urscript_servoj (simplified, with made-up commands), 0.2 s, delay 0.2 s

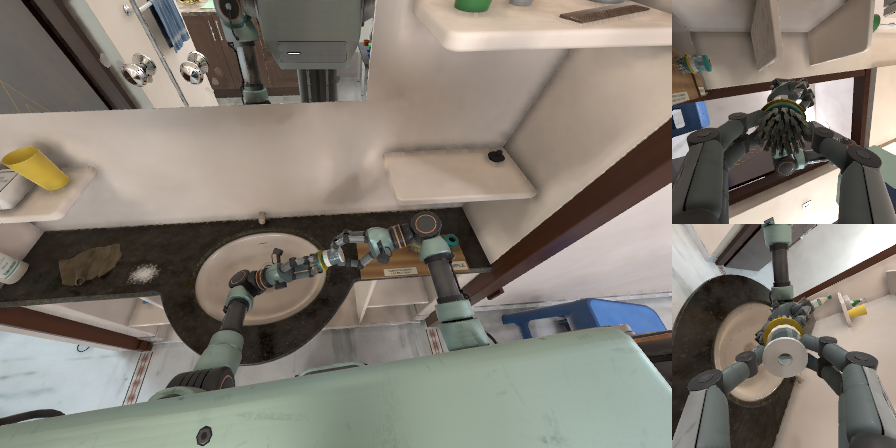R joints 1 8 101 77 -93 -53, 421 -60 1034, 0 93 -37, 43 33 84, 35, tips 0 -26 145, 12 26 146, -12 26 146. L joints 7 -2 58 108 -97 57, 420 4 1011, 2 -93 36, -15 35 92, 39, tips 0 28 145, 12 -28 146, -12 -27 146. Torso joints 853. Base. Camera 125 -10 1604, 57 -8 -82, -14 -99 0
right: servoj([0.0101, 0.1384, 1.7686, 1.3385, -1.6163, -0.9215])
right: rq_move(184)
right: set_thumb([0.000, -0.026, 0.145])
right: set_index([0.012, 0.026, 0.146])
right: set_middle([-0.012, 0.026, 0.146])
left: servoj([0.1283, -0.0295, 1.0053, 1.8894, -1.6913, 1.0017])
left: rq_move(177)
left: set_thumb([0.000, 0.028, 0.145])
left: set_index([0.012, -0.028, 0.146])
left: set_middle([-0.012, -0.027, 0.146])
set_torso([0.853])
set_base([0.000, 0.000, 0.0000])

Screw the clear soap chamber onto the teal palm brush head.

right: servoj([0.0061, 0.1263, 1.7906, 1.3087, -1.6206, -0.0768])
right: rq_move(215)
right: set_thumb([0.000, -0.003, 0.136])
right: set_index([0.012, 0.005, 0.139])
right: set_middle([-0.012, 0.007, 0.140])
left: servoj([0.1169, -0.0354, 1.0104, 1.8995, -1.6795, 0.1356])
left: rq_move(207)
left: set_thumb([0.000, 0.005, 0.137])
left: set_index([0.012, -0.009, 0.140])
left: set_middle([-0.012, -0.008, 0.140])
set_base([0.000, 0.000, -0.0001])
